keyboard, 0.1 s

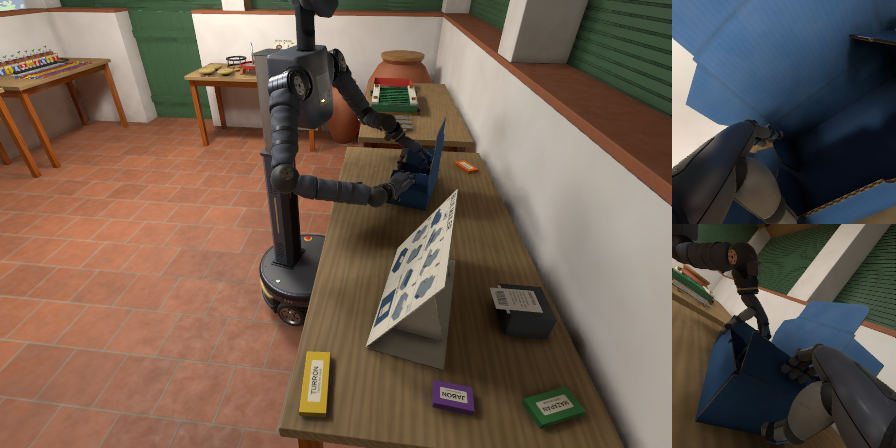R 261 693 1226, 44 73 53, 47 -69 56, 68, tips 15 5 125, 21 89 125, 4 88 125, -12 89 122, -28 91 108. L 346 706 1462, 15 99 -4, -94 15 31, 96, tips 15 18 120, 21 -109 123, 4 -112 122, -12 -112 119, -28 -110 99. Base. Camera 780, 0 57 82, 100 0 0

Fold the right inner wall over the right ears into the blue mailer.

R> d3 f1 w5 k2 q2 j1 x6 thumb 0 3 0 index 0 -3 0 middle 0 -1 0 ring 0 -1 0 little 0 -1 0 L> x1
